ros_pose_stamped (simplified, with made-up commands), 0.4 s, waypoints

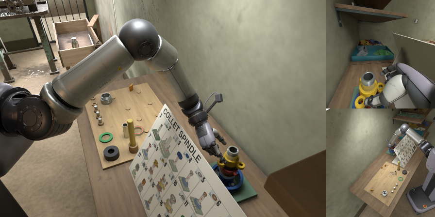R 238 -601 165, 2 -69 -73, -100 -3 -1, 44, tips 12 1 105, 12 77 105, 5 37 57, -8 34 50. Base. Camera -279 -522 730, 76 17 -62, 21 -98 -1
pose: {position: {x: 0.2380, y: -0.6014, z: 0.1649}, orientation: {x: 0.665, y: -0.649, z: 0.268, w: 0.255}}
gripper: {position: 0.0436}
thumb: {thumb_x: 0.0124, thumb_y: 0.0009, thumb_z: 0.1046}
index: {index_x: 0.0120, index_y: 0.0775, index_z: 0.1054}
middle: {middle_x: 0.0052, middle_y: 0.0366, middle_z: 0.0570}
ring: {ring_x: -0.0084, ring_y: 0.0344, ring_z: 0.0504}
base: {forward: 0.0000, left: 0.0000, turn_left: 0.000}

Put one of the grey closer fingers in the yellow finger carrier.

pose: {position: {x: 0.2363, y: -0.5814, z: 0.1862}, orientation: {x: 0.664, y: -0.650, z: 0.267, w: 0.255}}
gripper: {position: 0.0455}
thumb: {thumb_x: 0.0128, thumb_y: -0.0005, thumb_z: 0.1046}
index: {index_x: 0.0124, index_y: 0.0790, index_z: 0.1053}
middle: {middle_x: 0.0052, middle_y: 0.0366, middle_z: 0.0620}
ring: {ring_x: -0.0084, ring_y: 0.0334, ring_z: 0.0554}
base: {forward: 0.0001, left: -0.0003, turn_left: 0.000}
